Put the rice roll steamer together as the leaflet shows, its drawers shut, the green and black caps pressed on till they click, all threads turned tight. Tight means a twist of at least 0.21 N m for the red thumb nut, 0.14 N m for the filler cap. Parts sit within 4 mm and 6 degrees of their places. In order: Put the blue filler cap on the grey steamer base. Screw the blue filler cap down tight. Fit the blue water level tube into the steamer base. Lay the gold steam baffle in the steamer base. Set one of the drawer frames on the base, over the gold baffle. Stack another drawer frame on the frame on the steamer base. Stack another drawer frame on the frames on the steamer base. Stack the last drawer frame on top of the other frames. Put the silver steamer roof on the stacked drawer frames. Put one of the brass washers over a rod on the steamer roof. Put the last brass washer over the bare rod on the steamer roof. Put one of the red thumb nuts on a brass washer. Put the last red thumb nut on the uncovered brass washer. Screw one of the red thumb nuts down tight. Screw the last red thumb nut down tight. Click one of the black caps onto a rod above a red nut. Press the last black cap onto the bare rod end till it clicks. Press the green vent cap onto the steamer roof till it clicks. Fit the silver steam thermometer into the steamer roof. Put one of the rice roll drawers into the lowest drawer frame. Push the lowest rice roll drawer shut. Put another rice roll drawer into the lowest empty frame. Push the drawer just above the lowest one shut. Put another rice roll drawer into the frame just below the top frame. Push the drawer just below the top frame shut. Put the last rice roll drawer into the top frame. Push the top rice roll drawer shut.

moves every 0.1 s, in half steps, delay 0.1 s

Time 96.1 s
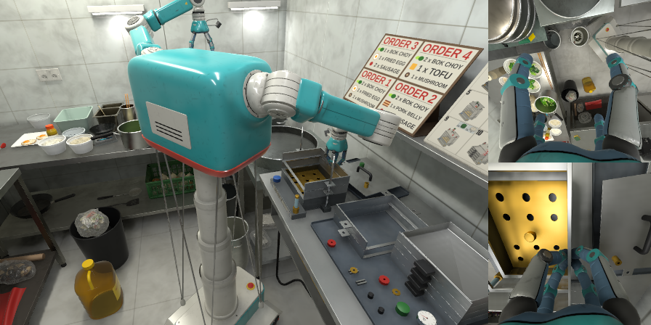C532 R591658498498600500585502447002t500493622i508500622m500508622r492500622e593585428 L448556600500600500576500435126t500573623i573500623m500427623r427500623e384531577

Rt500498500i503500500m500503500r497500500
Rt500497499i503500499m500503499r497500499
Rt500493500i507500500m500507500r493500500
Rt500492500i508500500m500508500r491500500
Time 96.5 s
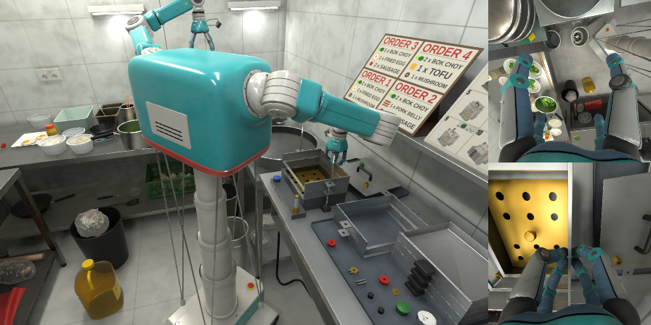C532 R591658497498600500585502448009t500489623i512500623m500512623r489500623e593585428 L448556599500600500576500435126t500573623i573500623m500427623r427500623e384531577

Rt500495501r494500501
Ri502500500m500503500
hold
Ri499500501
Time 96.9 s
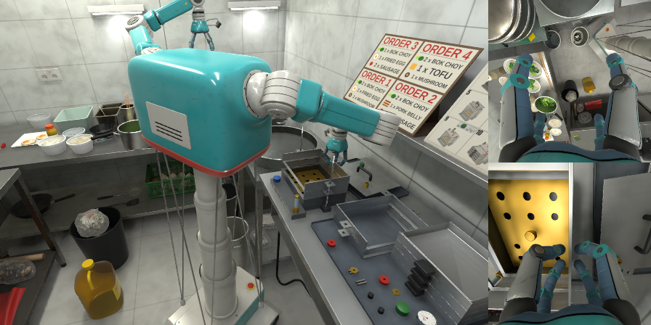C532 R591658497498600500585502448023t500482623i518500623m500519623r482500623e593585428 L448556599500600500576500435126t500573623i573500623m500427623r427500623e384531577

hold
R498482499
R498456499
R500438497501498498500
R502438494501496498500
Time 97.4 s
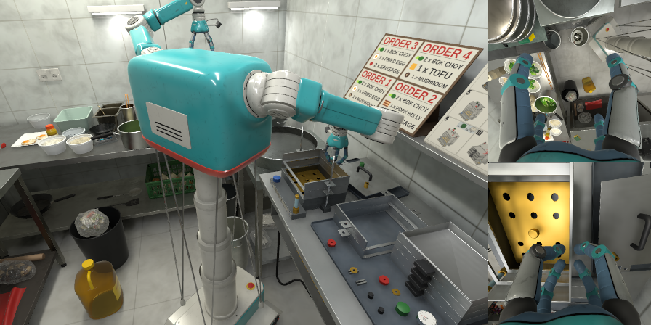C532 R591652497498600500585502448023t500482623i518500623m500519623r482500623e593583428 L448556599500600500576500435126t500573623i573500623m500427623r427500623e384531577

R507454482500486500500
R516474466500470500500
R522488446500454500500
R531496426500438500500
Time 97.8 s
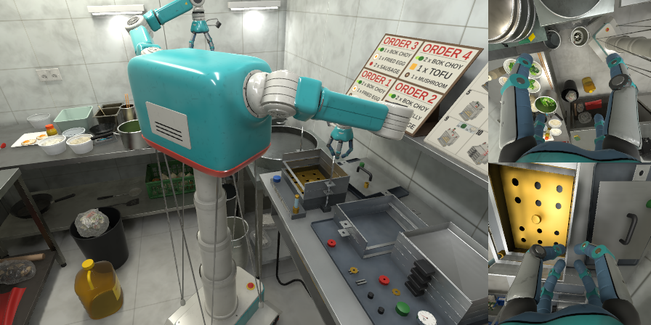C532 R594644492498600500593502463023t500482623i518500623m500519623r482500623e596578423 L448556599500600500576500435126t500573623i573500623m500427623r427500623e384531577

R538502409500422500500
R543508397500410500500e500462416
R544518393501404498500e495462420
R540530395501404498500
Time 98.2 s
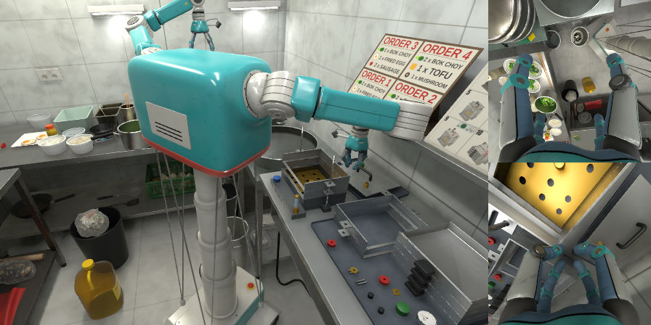C532 R603646472499600500597501523023t500482623i518500623m500519623r482500623e597571407 L448556599500600500576500435126t500573623i573500623m500427623r427500623e384532577

R529538407500412500500
R519544419498420499500
R510550438500436497500
R504552461501460498500
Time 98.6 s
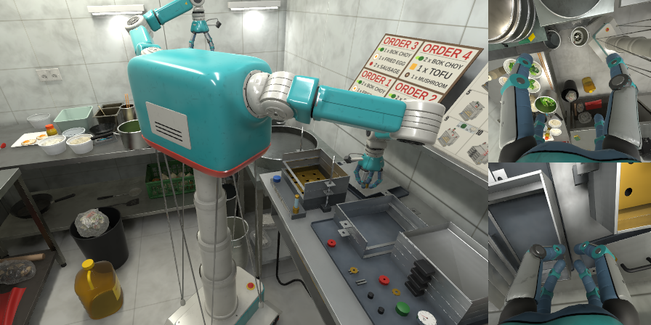C532 R609655453500600500565500576023t500482623i518500623m500519623r482500623e594567393 L448556599500600500576500435126t500573623i573500623m500427623r427500623e384531577

R501540480500480500500
hold
R500500500500498500500
hold
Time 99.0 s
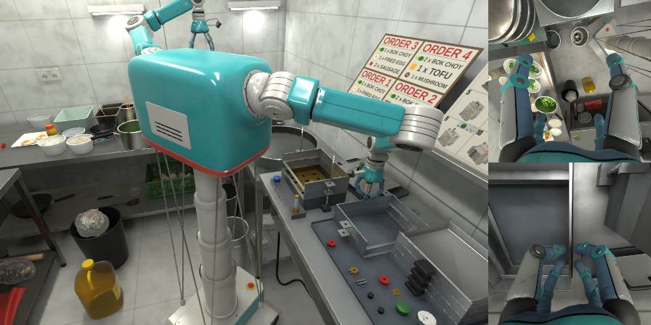C532 R609662449500600500554500584023t500482623i518500623m500519623r482500623e593570391 L448556599500600500576500435126t500573623i573500623m500427623r427500623e384531577

hold
R500504500
R499512502
R497522500498500499500
R498528499
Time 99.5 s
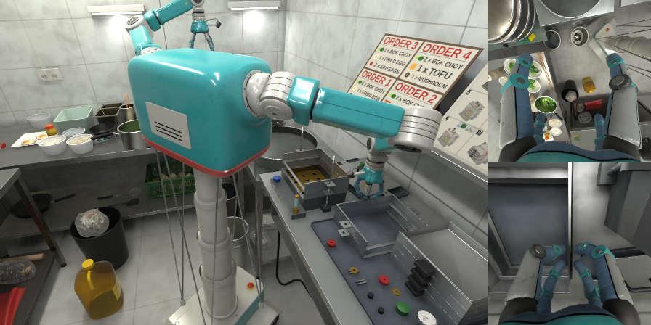C532 R609664450500600500554500584023t500482623i518500623m500519623r482500623e593571391 L448556599500600500576500435126t500573623i573500623m500427623r427500623e384531577

R498530499
R498528499
R498524499
R498516499
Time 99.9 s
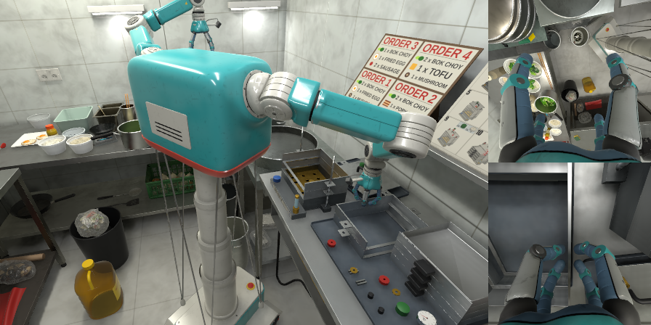C532 R609671450500600499554500584023t500482623i518500623m500519623r482500623e593576394 L448556599500600500576500435126t500573623i573500623m500427623r427500623e384531577

hold
hold
hold
Rt500505500i494500500m500496500r505500500
R500498500
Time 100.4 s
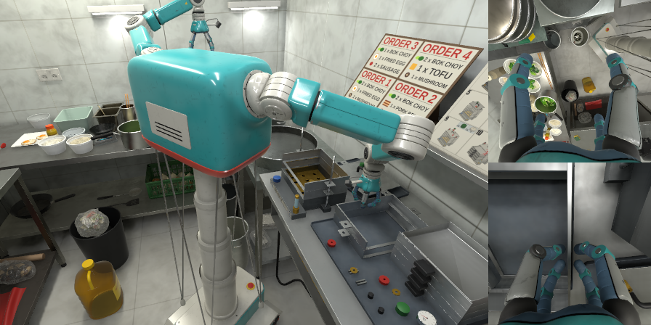C532 R609673450500600499554500584023t500482623i518500623m500519623r482500623e593577394 L448556599500600500576500435126t500573623i573500623m500427623r427500623e384531577

Rt500505500i494500500m500496501r505500500
Rt500506499i494500499m500495500r506500499
Rt500505500i494500500m500495500r506500500
Rt500502500i494500500m500494500r505500500
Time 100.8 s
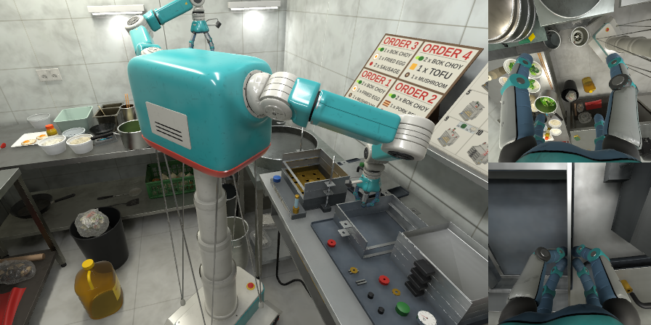C532 R609673450500600499554500584012t500489623i511500623m500514623r488500623e593577394 L448556599500600500576500435126t500573623i573500623m500427623r427500623e384531577

Rt500499500i499500500m500494500r500500499
Ri500500499m500494500r499500499
Rt500508496i488500494m500491495r511500495
Rt500521487i471500479m500475481r528500481
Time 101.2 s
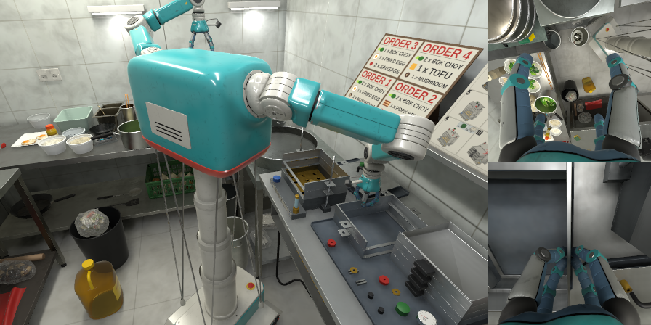C532 R609673450500600499554500584007t500489624i509500624m500509624r489500623e593577394 L448556599500600500576500435126t500573623i573500623m500427623r427500623e384531577

Rt500530477i461500463m500464464r540500464
Rt500531474i459500457m500462459r540500458
Rr540500459
Rt500529475
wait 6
R498468499
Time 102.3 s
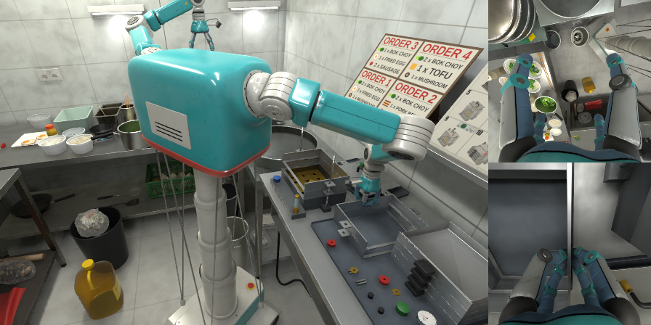C532 R609673450500600500554500584002t500492622i507500623m500507623r491500623e593577394 L448556599500600500576500435126t500573623i573500623m500427623r427500623e384531577

R498440499
R499428502500502500500
R496424505
R488410511500506503500
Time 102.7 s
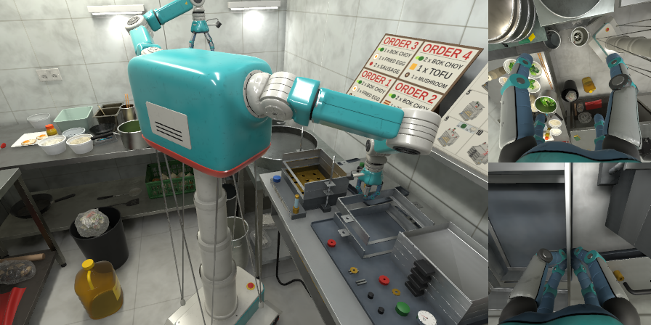C532 R609663450500600500555500584002t500492622i507500623m500507623r491500623e593571391 L448556599500600500576500435126t500573623i573500623m500427623r427500623e384531577

R481398516499512504500e504444495
R478390510498518506500
R477386502498520509500
R481390494498524509500
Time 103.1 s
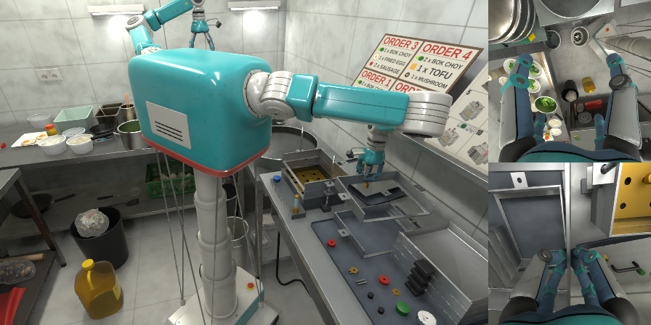C532 R606642453497600501561501579002t500492622i507500623m500507623r491500623e593559388 L448556599500600500576500435126t500573623i573500623m500427623r427500623e384531577

R484400494496528507500
R485416506496532505500
R485434521495536503500
R484450541494544500500
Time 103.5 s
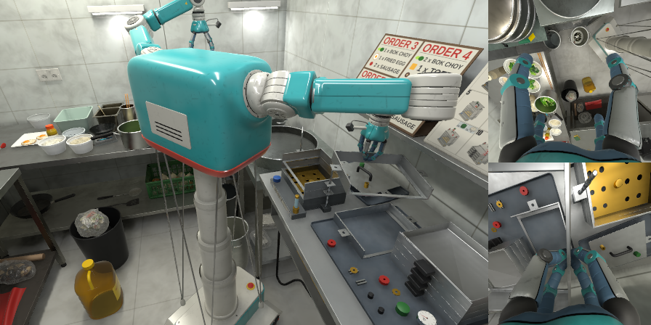C532 R601621452492600501576505565002t500492622i507500623m500507623r492500623e591548384 L448556599500600500576500435126t500573623i573500623m500427623r427500623e384531577

R482458558496552499500
R482470574494558498500
R482478587493566496500
R479482593494570495500
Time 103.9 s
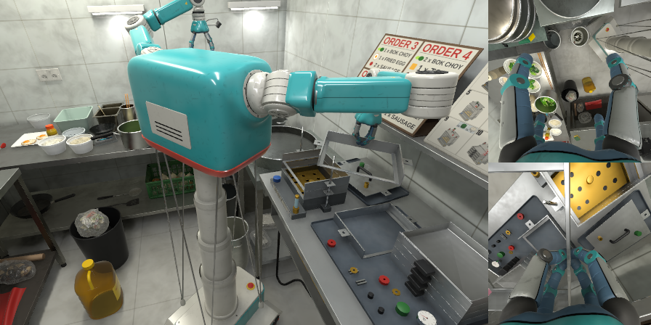C532 R598613464493600500595506532002t500492622i507500623m500507623r492500623e595551393 L448556599500600500576500435126t500573623i573500623m500427623r427500623e384531577

R481484591494570495500i460499458m500462458r539499459e519518592
R482488587495566496500e512512594
R483492582498562496500
R486498569500554494500
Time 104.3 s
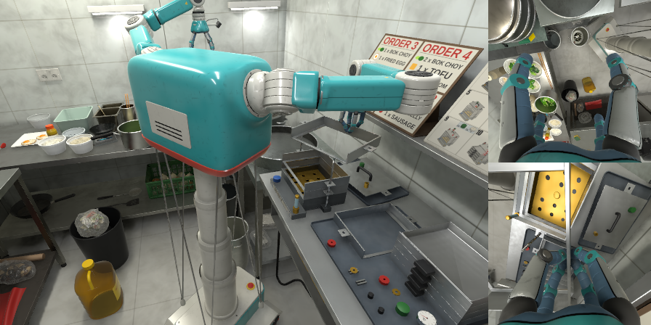C532 R594611484497600499598503481002t500492622i507500623m500507623r492500623e599555413 L448556599500600500576500435126t500573623i573500623m500427623r427500623e384531577

R489502553501542496500
R493512533501528498500
R494518519500516500500
R496512507500508500500
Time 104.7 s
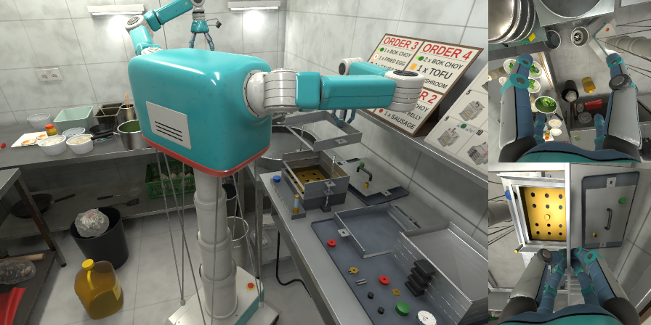C532 R592612497500600500587500450002t500492622i507500623m500507623r492500623e599559425 L448556600500600500576500435126t500573623i573500623m500427623r427500623e384531577

hold
hold
R498494499
R498498499500500503500
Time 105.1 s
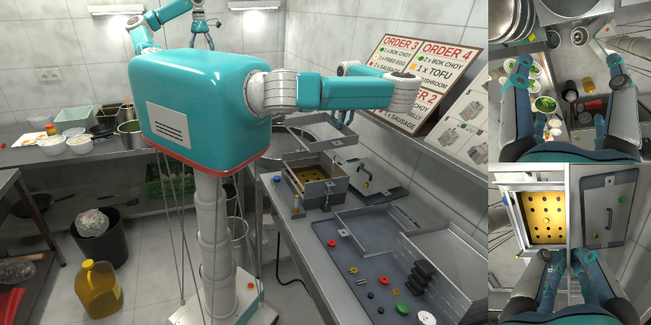C532 R592615498501600500585499447002t500492622i507500623m500507623r492500623e598560427 L448556599500600500576500435126t500573623i573500623m500427623r427500623e384531577

R497514497
R494532498499500504500
R496544499
R497548497500498503500
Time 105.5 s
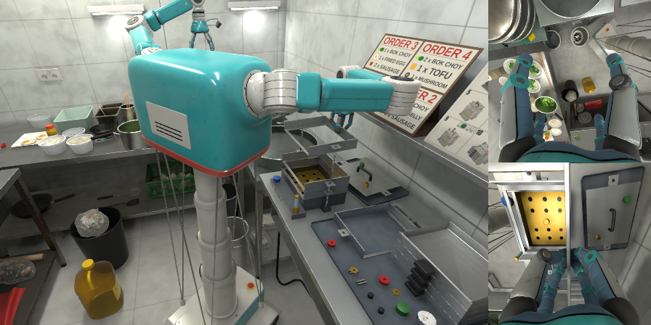C532 R591620498499600499585501447002t500492622i507500623m500507623r492500623e598562427 L448556599500600500576500435126t500573623i573500623m500427623r427500623e384531577

R498550496
R498548496i460499458m500462457r539499459
R497542497i460499458r539499459
R498534499i460499458r539499459
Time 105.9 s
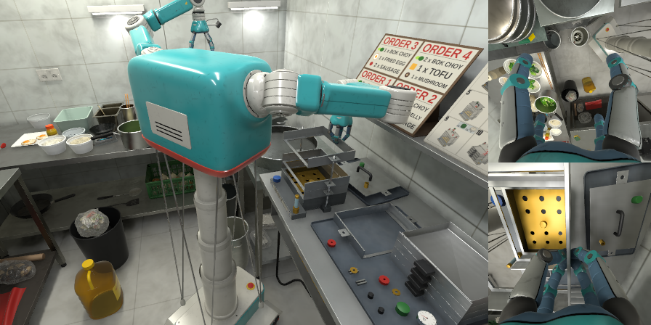C532 R592632498499600500585501448002t500492622i507500623m500507623r492500623e598568427 L448556599500600500576500435126t500573623i573500623m500427623r427500623e384531577

R498518499i460499458r539499459
Ri460499458r539499459
Ri460499458r539499459
Ri460499458r539499459
R498498499i460499458r539499459
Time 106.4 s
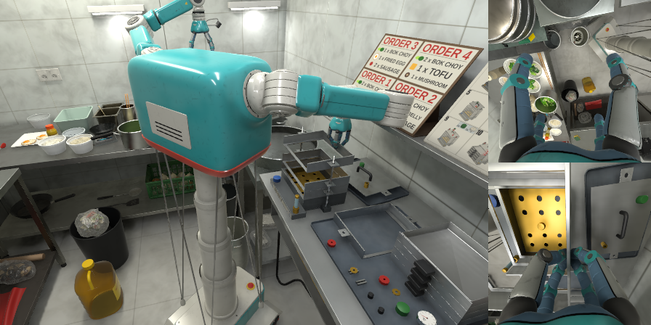C532 R592636498499600500585501447002t500492622i507500623m500507623r491500623e597571427 L448556599500600500576500435126t500573623i573500623m500427623r427500623e384531577

R498520499i460499458r539499459e499506504
R497542497500500503500i460499458r539499459e496516505
R498548499t500529476i460499459r539499460
R498544499i460499459r539499460
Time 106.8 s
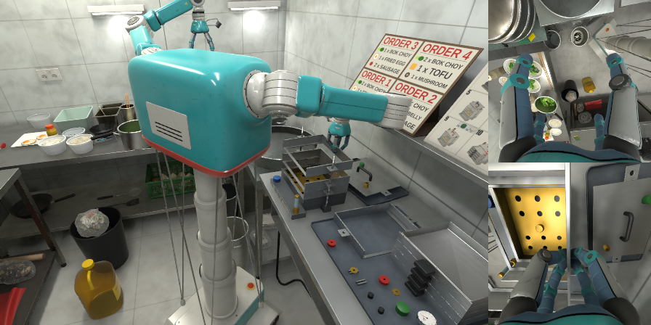C532 R591643498498600500585502447002t500492622i507500623m500507623r492500623e597573428 L448556599500600500576500435126t500573623i573500623m500427623r427500623e384532577

R496524499i460498459r539498460
Ri460498458r539498459
R498494499i460498458r539498459
Ri460498458r539498459
Ri460498458r539498459
Ri460498458r539498459
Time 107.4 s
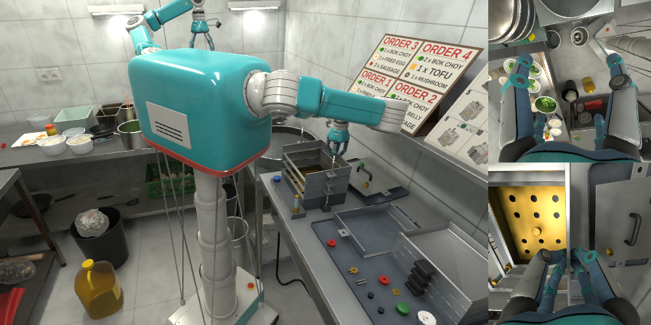C532 R592648498498600500585502447002t500492622i507500623m500507623r491500623e596576429 L448556599500600500576500435126t500573623i573500623m500427623r427500623e384531577

Ri460498458r539498459
Ri460498458r539498459
R498496499500500500500t500523483i467498471m499467470r533498472
Rt500508496i487499493m500487492r513499493
Rt500499500i501500500m500501500r499500500
Rt500498500i502500500m500502500r498500500
Rt500497499i503500499m500503499r497500499
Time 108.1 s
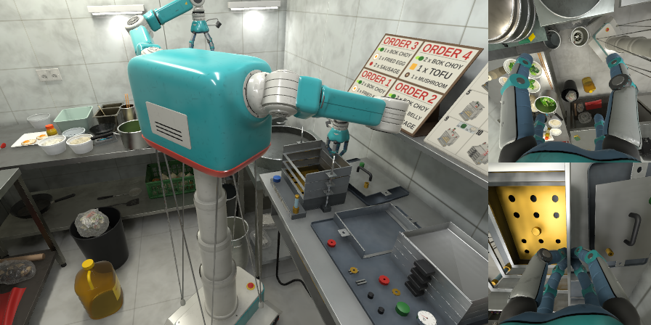C532 R592648498498600500585501447007t500489623i509500624m500510623r489500623e596576429 L448556599500600500576500435126t500573623i573500623m500427623r427500623e384531577

Rt500497499i503500499m500503499r496500499
Rt500492499i509500499m500509499r492500499
Rt500493500i510500499m500509500r493500500
Rt500496501i506500500m500506501r496500501
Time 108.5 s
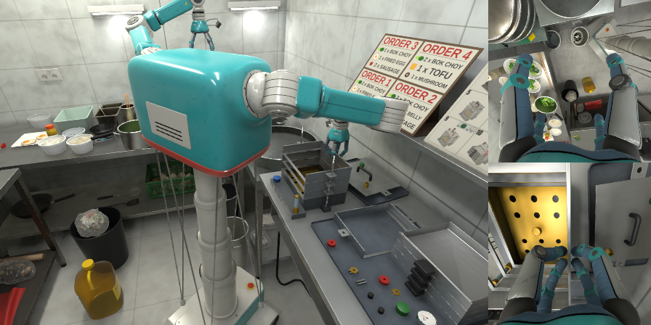C532 R591647498498600500585502447017t500484622i514500623m500515622r484500622e596576429 L448556599500600500576500435126t500573623i573500623m500427623r427500623e384531577

Rm500502501
hold
hold
R498492499
R498470499
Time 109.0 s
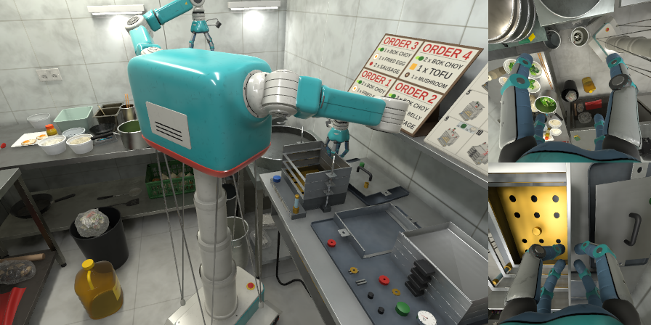C532 R591647498498600500585502447024t500482623i519500623m500518623r482500623e596576429 L448556599500600500576500435126t500573623i573500623m500427623r427500623e384531577

R500446497
R501440496500498500500
R504448493500494500500
R517464477500482500500
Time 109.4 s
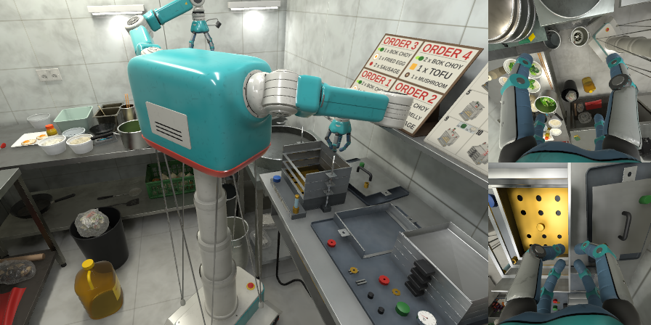C532 R592637498498600500586502448023t500482623i519500623m500518623r482500623e597572427 L448556599500600500576500435126t500573623i573500623m500427623r427500623e384531577

R529482459500470500500
R542500438501454498500
R553510422501440498500
R562520408501430498500
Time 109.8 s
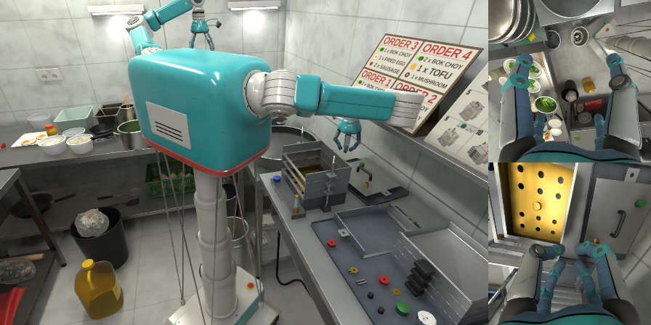C532 R599635488499600500597501474023t500482623i519500623m500518623r482500623e598568419 L448556599500600500576500435126t500573623i573500623m500427623r427500623e384531577

R561528403501424498500
R546542403500422497500e492484433
R528556408500424497500
R511572415500424497500
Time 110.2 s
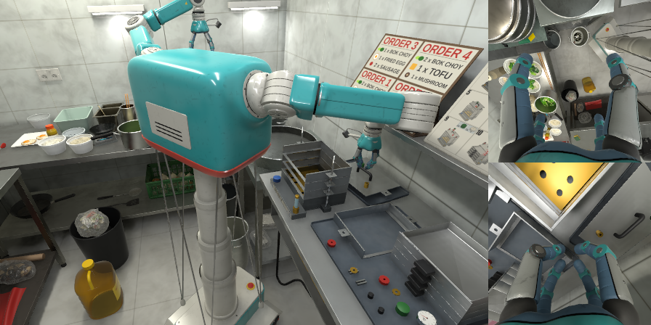C532 R611645465500600501593500536023t500482623i519500623m500518623r482500623e596564400 L448556599500600500576500435126t500573623i573500623m500427623r427500623e384532577

R499586421500424497500
R488588437498430499500
R485582456497438500500
R487570476499458502500
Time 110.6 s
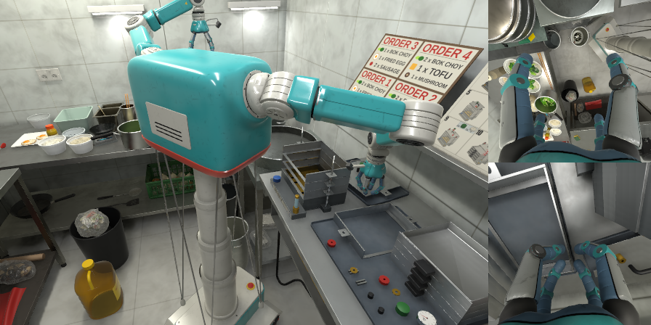C532 R610662452501600500567499574023t500482623i519500623m500518623r482500623e594568394 L448556599500600500576500435126t500573623i573500623m500427623r427500623e384532577

R492554488499478502500
R495530493500490500500
hold
hold
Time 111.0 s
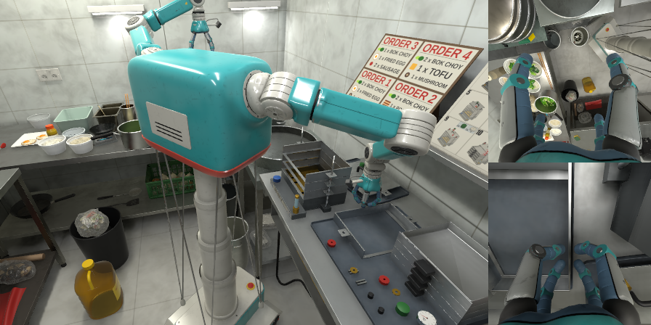C532 R609672450500600500554500584023t500482623i519500623m500518623r482500623e594574395 L448556599500600500576500435126t500573623i573500623m500427623r427500623e384532577

hold
R500504500
R500512500498500499500
R500520500
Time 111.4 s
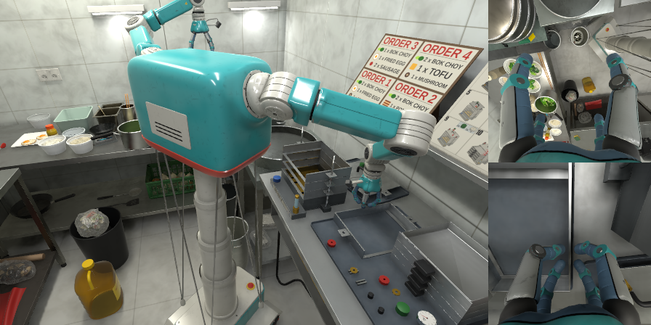C532 R609673450500600500554500584023t500482623i519500623m500518623r482500623e593575395 L448556599500600500576500435126t500573623i573500623m500427623r427500623e384532577

R497526500
R498532499
R498530499
R498522499
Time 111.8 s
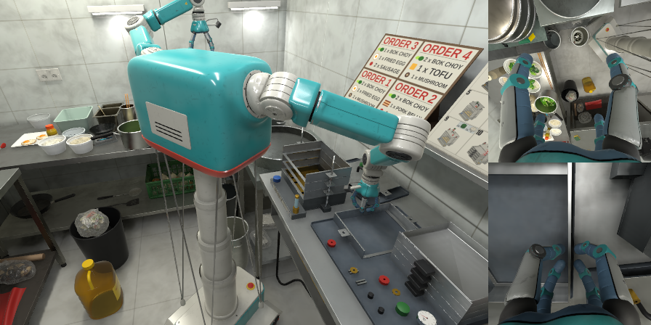C532 R609679450500600499554500584023t500482623i519500623m500518623r482500623e593579397 L448556599500600500576500435126t500573623i573500623m500427623r427500623e384532577

R500514500
R500506500
hold
R498498499
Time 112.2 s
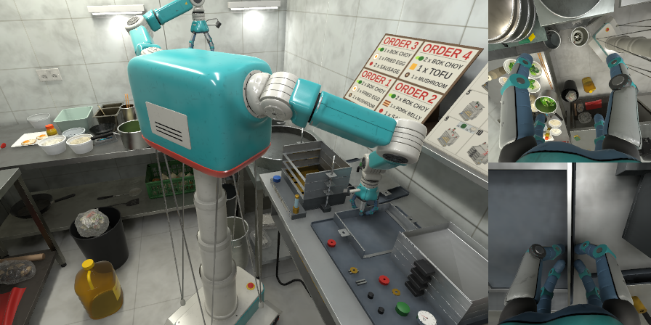C532 R609682450500600499554500584023t500482623i519500623m500518623r482500623e592582398 L448556599500600500576500435126t500573623i573500623m500427623r427500623e384532577

hold
Rt500505500i497500500m500496500r505500500
Ri496500500m500495500
Rt500506500i496500500m500495500r506500500
Rt500506500i496500500m500495500r506500500
Rt500505500i496500500m500495500r506500500
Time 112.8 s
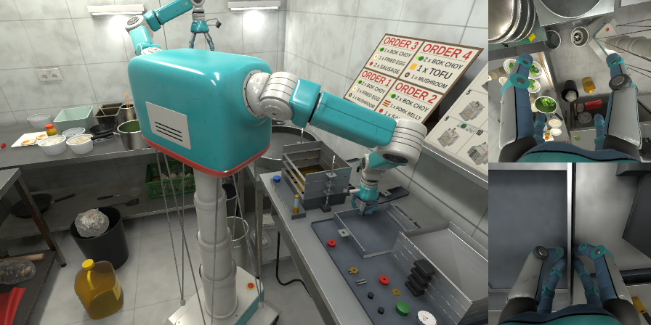C532 R609683450500600499554500584015t500487623i516500623m500515623r486500624e592582398 L448556599500600500576500435126t500573623i573500623m500427623r427500623e384532577

Ri495500501m500494500r506500500
Rt500500499i495500500m500494499r502500499
Ri495500500m500499499
Rt500503499i497500499m500496498r505500498
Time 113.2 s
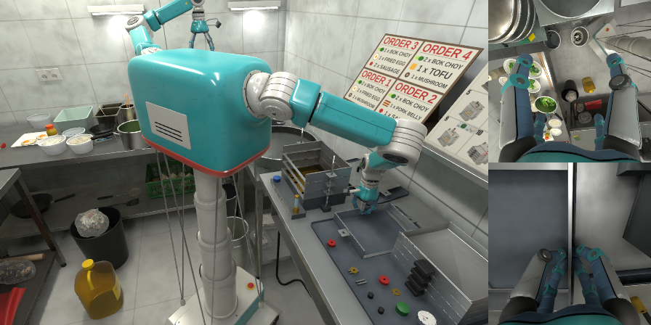C532 R609682450501600499554500584008t500490624i512500624m500511624r490500625e592582398 L448556599500600500576500435126t500573623i573500623m500427623r427500623e384532577

Rt500516491i482500488m500480487r523500486
Rt500526482i468500472m500466472r536500470
Rt500531473i461500459m500460458r542500456
Ri462500461
Rt500529475r540500457
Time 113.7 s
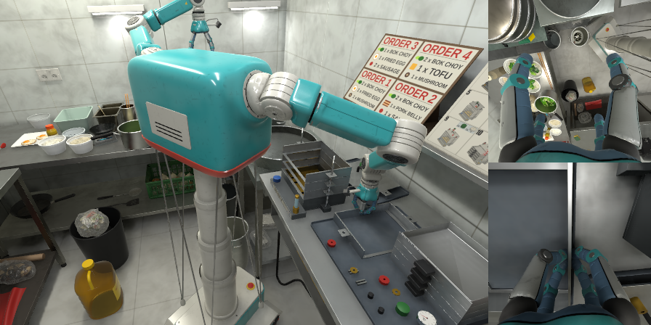C532 R609683450500600500554500584002t500493622i508500622m500508623r492500623e592582398 L448556599500600500576500435126t500573623i573500623m500427623r427500623e384532577

hold
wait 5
R498468499
R500440500
R502424501499502502500e510446485
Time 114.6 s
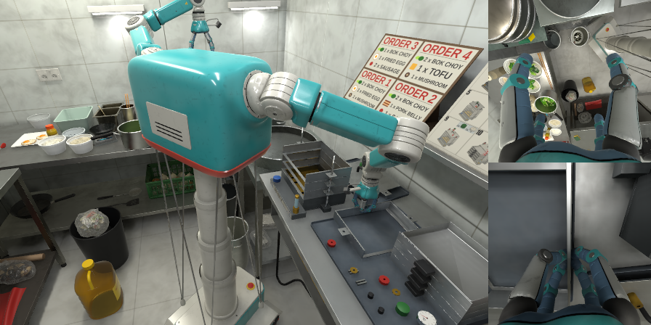C532 R609679450500600500554500584002t500493622i508500622m500508623r492500623e593580397 L448556599500600500576500435126t500573623i573500623m500427623r427500623e384532577

R500416506
R502402513499504502500
R504392517500510503500
R510384513502518504500
